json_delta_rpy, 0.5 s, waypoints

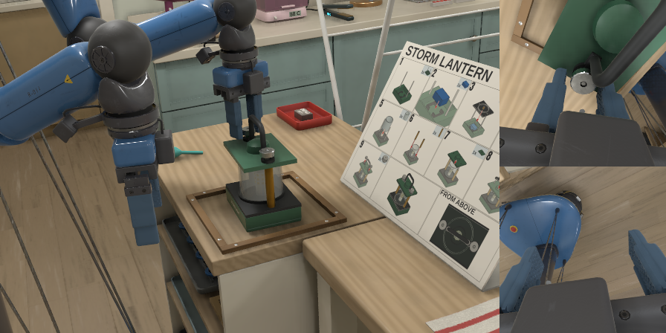R 312 -334 160, 1 0 -100, 0 -100 0, 94. L 474 6 145, 0 0 -100, -84 -55 -1, 35. Base. Camera 404 -1068 539, 6 91 -40, 99 -10 -8

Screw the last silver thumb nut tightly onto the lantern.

{"right": {"position": {"x": 0.4, "y": 0.0, "z": -0.1}}, "left": {"position": {"x": -1.0, "y": -1.6, "z": -0.5}, "rotation": {"roll": 0.1, "pitch": -0.1, "yaw": 17.4}, "grip": 0.16}, "base": {"forward": 0.0, "left": -0.1, "turn_left": 0.0}}
